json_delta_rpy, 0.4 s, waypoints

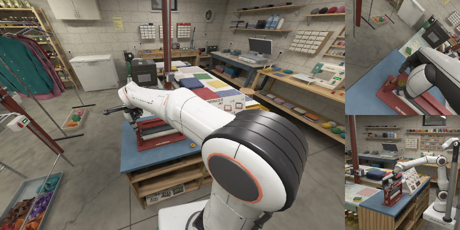R 564 294 199, -1 -1 -100, 95 32 -2, 27, tips 16 30 178, 29 97 179, 1 60 103, -16 57 94, -31 56 84. Base. Camera 26 143 676, 77 -13 -62, -16 -99 0

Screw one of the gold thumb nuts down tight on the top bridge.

{"arm": {"position": {"x": -19.6, "y": -42.2, "z": 1.8}, "rotation": {"roll": 0.2, "pitch": -0.5, "yaw": -0.1}, "grip": 0.15, "thumb": {"thumb_x": 5.6, "thumb_y": 5.8, "thumb_z": -1.0}, "index": {"index_x": 2.2, "index_y": 0.7, "index_z": -0.7}, "middle": {"middle_x": 0.0, "middle_y": 1.0, "middle_z": 1.2}, "ring": {"ring_x": -0.1, "ring_y": 0.2, "ring_z": 0.0}, "little": {"little_x": 0.9, "little_y": 0.2, "little_z": -0.6}}, "base": {"forward": 0.0, "left": 0.2, "turn_left": 0.1}}
